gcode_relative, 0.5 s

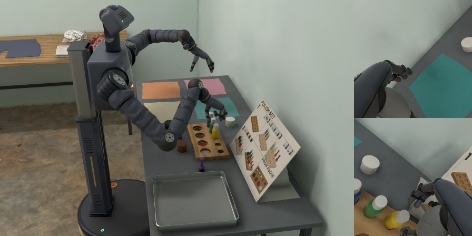R 539 -72 140, 0 0 -100, 99 15 0, 44, tips 15 17 124, 24 76 125, 7 76 126, -10 40 66, -21 39 59. L 489 310 242, 0 0 -100, -100 8 0, 96, tips 15 12 123, 21 -106 124, 4 -106 125, -13 -107 122, -28 -104 102. Base. Camera 370 -1658 1070, -1 86 -50, 100 1 -1

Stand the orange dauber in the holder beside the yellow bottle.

T1 G91 G1 X-6.1 Y0.2 Z8.9 A0.1 B0.0 C0.8 S44.5
